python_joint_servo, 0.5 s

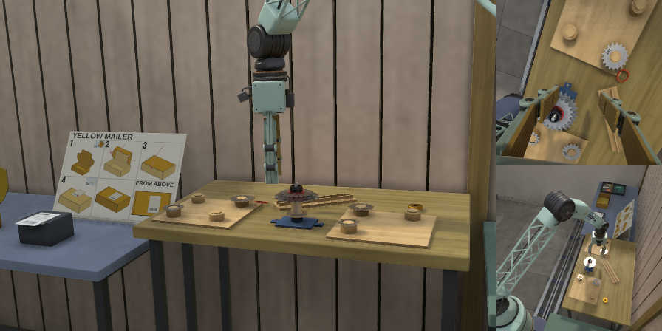R joints 34 46 93 0 42 -48, 724 -470 130, -1 1 -100, 24 -97 -1, 90. Torso joints 229. Base. Camera 228 912 463, 37 -90 -21, -93 -37 -4
arm.servo_j([0.595, 0.805, 1.618, 0.000, 0.733, -0.837])
arm.gripper.move(0.090)
torso.move(0.229)
base.move(0.000, 0.000, 0.000)

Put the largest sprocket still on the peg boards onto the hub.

arm.servo_j([0.579, 0.960, 1.317, -0.002, 0.867, -1.071])
arm.gripper.move(0.091)
